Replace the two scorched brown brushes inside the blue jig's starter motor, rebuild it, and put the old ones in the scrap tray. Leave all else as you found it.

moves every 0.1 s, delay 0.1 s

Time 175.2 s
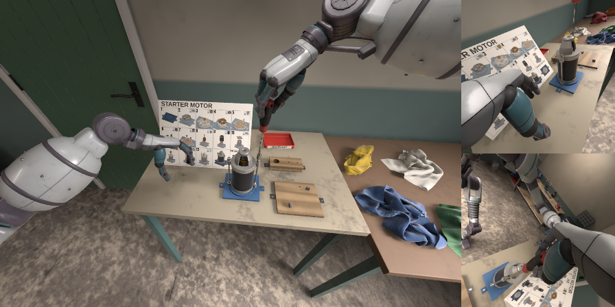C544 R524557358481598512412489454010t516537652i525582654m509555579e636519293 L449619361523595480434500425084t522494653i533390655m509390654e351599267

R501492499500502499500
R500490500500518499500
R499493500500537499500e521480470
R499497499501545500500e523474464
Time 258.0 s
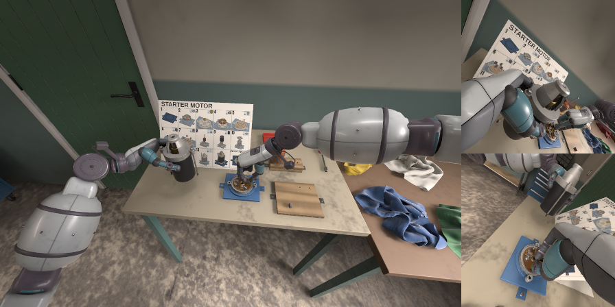C544 R515634360499600500402499519001t521543653i524573655m509556578e631542300 L452606363595529494496492400077t513489653i532394655m508390655e378638237

R500503500
R500504500
R500504499500500501500
hold
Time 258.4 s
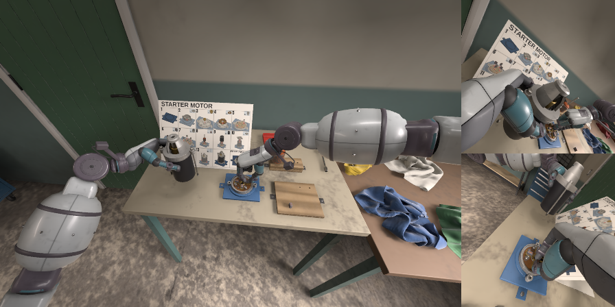C544 R515635360499600500402499519001t521543653i524573655m509556578e631543300 L452606363595529494496492400077t513489653i532394655m508390655e378638237

R501501499
hold
hold
hold
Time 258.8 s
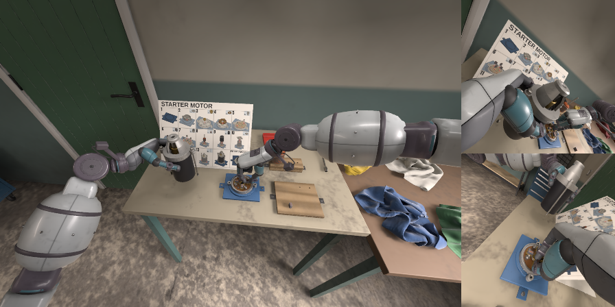C544 R515636360498600500402498519001t521543653i524573655m509556578e631544300 L452606363595529494496492400077t513489653i532394655m508390655e378638237

hold
R501500499
R502501499
R501502499
R501502499
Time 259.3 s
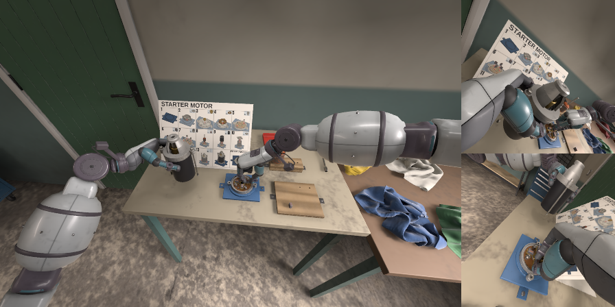C544 R515637360498600500402498519001t521543653i524573655m509556578e631545299 L452606363595529494496492400077t513489653i532394655m508390655e378638237

R500502499
R500502499
R500503499
hold
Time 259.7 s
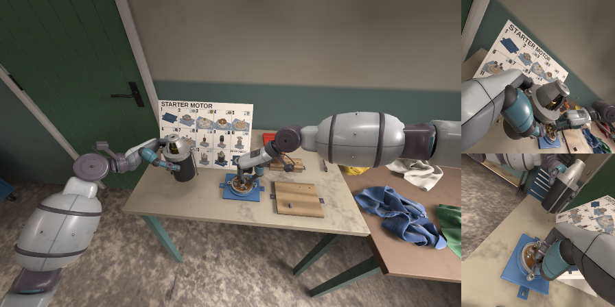C544 R515637360498600500402498519001t521543653i524573655m509556578e631545300 L452606363595529494496492400077t513489653i532394655m508390655e378638237

hold
R500501499
R500500499t502509498i502490497
R500499499t501503499i501497499
Rt500500499i500501500
Rt499500500
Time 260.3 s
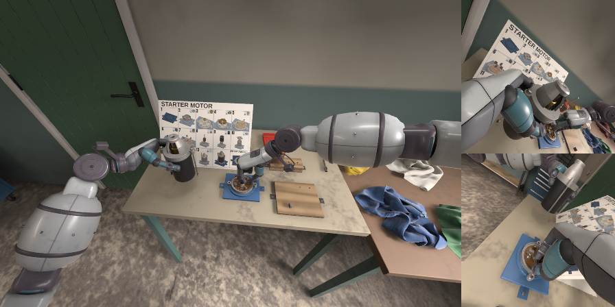C544 R515637360498600500402498519002t522542653i525573655m509556578e631545299 L452606363595529494496492400077t513489653i532394655m508390655e378638237

Rt500499500
Ri500501500
Rt500497500i499503500
Rt500497500
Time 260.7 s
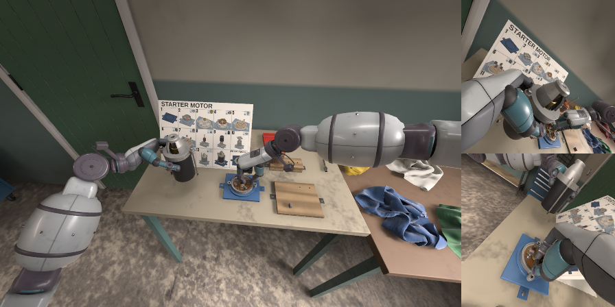C544 R515637360498600500402498519004t521541653i524575655m509556578e631545300 L452606363595529494496492400077t513489653i532394655m508390655e378638237

Rt500496500
hold
hold
R501498499t500496501
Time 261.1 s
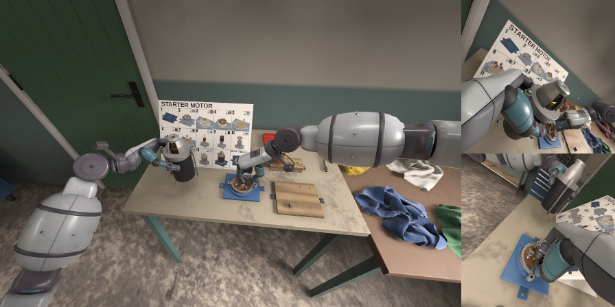C544 R515637360498600500402498519007t521540652i523577655m509556578e631545300 L452606363595529494496492400077t513489653i532394655m508390655e378638237

R501495499t500494501i500502500m500500501
R501490501t500492501i500503500m500501504e500492501
R500485502t500497501i500503500m500498508
R500482504t500501500m500498510
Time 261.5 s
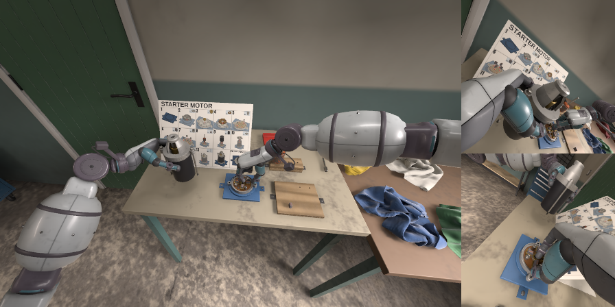C544 R515634361498600500402498519014t521533653i523579655m509556581e631542300 L452605362595529494496492400077t513489653i532394655m508390655e377638237

R501481505t500502500i499501500m500499506
R502485504m500501504
R501490502m500500503
R501495501m500500503
